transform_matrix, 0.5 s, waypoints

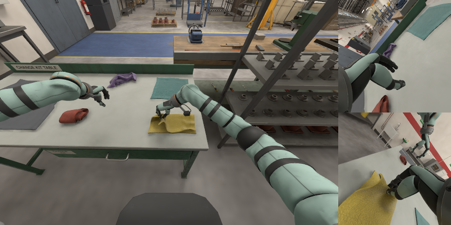R 518 45 281, 0 21 -98, 0 98 21, 0, tips 13 27 104, 18 40 105, 3 39 106. L 550 318 366, 9 0 -100, -100 0 -9, 36, tips 13 -15 105, 17 -64 106, 3 -63 105. Base. Head 0 42. Camera 142 2 751, 65 0 -76, 0 -100 0
right matrix: -1.000 -0.002 0.001 0.518 -0.002 0.978 0.210 0.045 -0.001 0.210 -0.978 0.281; gripper: 0.000; thumb: 0.013 0.027 0.104; index: 0.018 0.040 0.105; middle: 0.003 0.039 0.106
left matrix: -0.003 -0.996 0.087 0.550 -1.000 0.003 -0.001 0.318 0.000 -0.087 -0.996 0.366; gripper: 0.036; thumb: 0.013 -0.015 0.105; index: 0.017 -0.064 0.106; middle: 0.003 -0.063 0.105
base: 0.000 0.000 0.000
head: 0.001 0.731

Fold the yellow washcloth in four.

right matrix: -1.000 -0.001 0.001 0.520 -0.001 0.963 0.271 0.019 -0.002 0.271 -0.963 0.291; thumb: 0.018 0.065 0.083; index: 0.014 0.015 0.090; middle: 0.005 0.025 0.097
left matrix: -0.002 -0.997 0.080 0.550 -1.000 0.001 -0.007 0.318 0.007 -0.080 -0.997 0.366; middle: 0.003 -0.064 0.105
head: -0.002 0.731
